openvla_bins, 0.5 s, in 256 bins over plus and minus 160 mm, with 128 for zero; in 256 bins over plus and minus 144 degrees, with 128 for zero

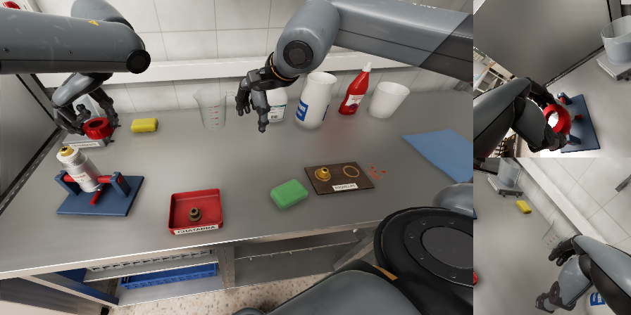R 40 -100 487, 0 70 72, -48 -63 61, 67, tips 17 5 124, 27 88 125, 6 88 124, -16 89 121. L -333 -79 463, 0 70 71, 96 -20 20, 50, tips 16 -12 124, 26 -78 125, 6 -79 124, -14 -42 56. Base. Head -24 46. Camera 513, 0 -70 -72

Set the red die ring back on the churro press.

128 128 128 128 128 128 178 128 128 128 128 128 128 128 128 128 128 128 128 76 156 112 128 115 115 95 128 128 128 128 128 128 128 128 128 128 128 128 128 128 128 128 128
